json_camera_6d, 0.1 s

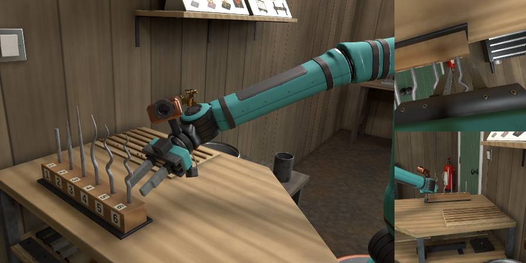R -128 118 705, -61 61 -51, 76 24 -61, 36. Base. Camera 1282, 4 -94 -33
{"arm": {"position": [-0.128, 0.118, 0.705], "rotation": [0.251, 0.752, 0.610, 0.755, 0.241, -0.609], "gripper": 0.036}, "base": [0.000, 0.000, 0.000]}

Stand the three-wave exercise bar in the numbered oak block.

{"arm": {"position": [-0.082, 0.091, 0.715], "rotation": [0.333, 0.719, 0.610, 0.689, 0.255, -0.678], "gripper": 0.036}, "base": [0.000, 0.000, 0.001]}
